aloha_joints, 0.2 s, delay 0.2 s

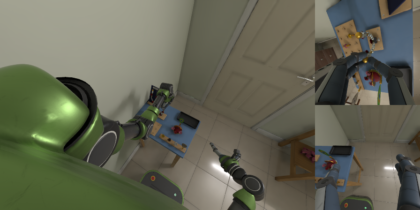R joints 16 -23 120 58 -78 44, 465 -189 275, 76 11 -64, 14 -99 0, 126, tips 0 -75 146, 12 74 147, -12 74 147. L joints 8 24 63 11 -68 149, 601 294 154, -30 11 -95, 89 -33 -32, 1, tips 0 9 145, 12 -10 147, -12 -9 147. Torso joints 810. Base. Head 32 56. Camera 94 39 1024, 47 30 -83, 54 -84 0
[0.137, 0.420, 1.099, 0.189, -1.187, 2.607, 0.01, 0.000, 0.009, 0.145, 0.012, -0.010, 0.147, -0.012, -0.009, 0.147, 0.274, -0.401, 2.103, 1.006, -1.360, 0.771, 1.00, 0.000, -0.075, 0.146, 0.012, 0.074, 0.147, -0.012, 0.074, 0.147, 0.810, 0.000, 0.000, 0.000, 0.567, 0.972]

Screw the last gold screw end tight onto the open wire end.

[0.130, 0.398, 1.129, 0.379, -1.479, 1.681, 0.00, 0.000, 0.006, 0.144, 0.012, -0.007, 0.145, -0.012, -0.005, 0.145, 0.273, -0.401, 2.103, 1.005, -1.359, 0.771, 1.00, 0.000, -0.075, 0.146, 0.012, 0.074, 0.147, -0.012, 0.074, 0.147, 0.810, 0.000, 0.000, 0.000, 0.566, 0.972]
